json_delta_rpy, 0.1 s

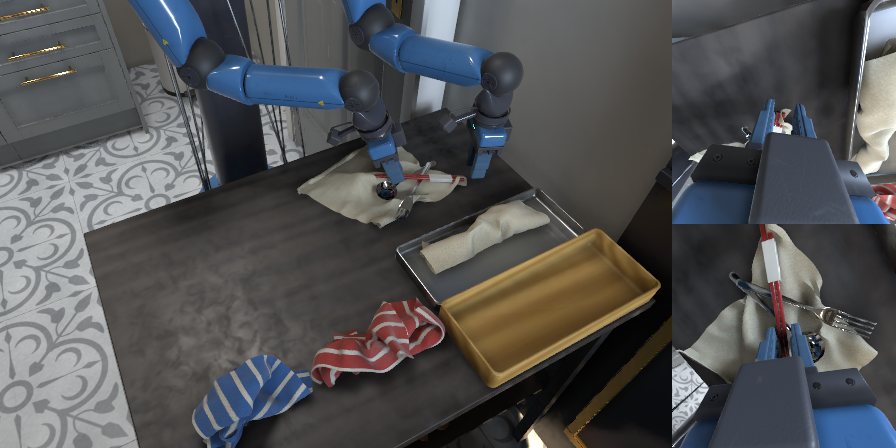R 456 187 35, 15 35 -93, 91 -41 0, 20. L 525 341 43, 0 0 -100, 92 -40 0, 27. Base. Camera 1104 -284 790, -58 30 -76, 46 89 -1

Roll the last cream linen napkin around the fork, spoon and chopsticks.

{"right": {"position": {"x": 0.0, "y": 0.4, "z": -2.6}}}
